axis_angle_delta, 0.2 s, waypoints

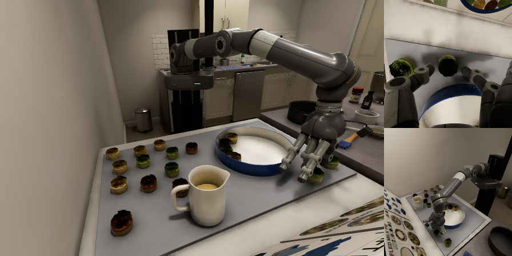R 685 497 68, 10 3 -99, 54 -84 3, 57, tips 0 -41 176, 30 124 157, 0 39 178, -30 124 157. Base. Camera 1183 153 435, -90 -9 -43, -8 100 -4

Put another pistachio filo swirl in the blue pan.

position: 0.0 0.0 0.0; rotation: 0.65 -0.75 -0.13 0.1; gripper: 5.7; thumb: 0.0 0.0 0.0; index: 0.0 0.0 0.0; middle: 0.0 0.0 0.0; ring: 0.0 0.0 0.0
base: 0.0 0.0 0.0
